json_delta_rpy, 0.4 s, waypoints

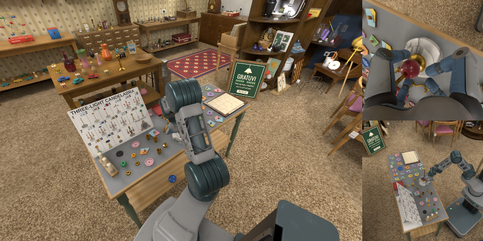R 344 -496 74, 2 -38 -93, 67 69 -27, 54, tips 0 -52 158, 21 0 124, 0 21 124, -52 0 157. Base. Head -59 42. Camera -17 92 800, 38 -63 -68, -85 -52 0

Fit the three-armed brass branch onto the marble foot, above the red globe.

{"arm": {"position": {"x": -1.3, "y": 38.0, "z": 14.8}, "rotation": {"roll": 1.3, "pitch": 0.7, "yaw": 2.3}, "thumb": {"thumb_x": 0.0, "thumb_y": -0.1, "thumb_z": -0.4}, "index": {"index_x": -0.6, "index_y": 0.0, "index_z": 0.7}, "middle": {"middle_x": 0.0, "middle_y": 0.2, "middle_z": 0.3}, "ring": {"ring_x": 0.7, "ring_y": 0.0, "ring_z": -0.1}}}
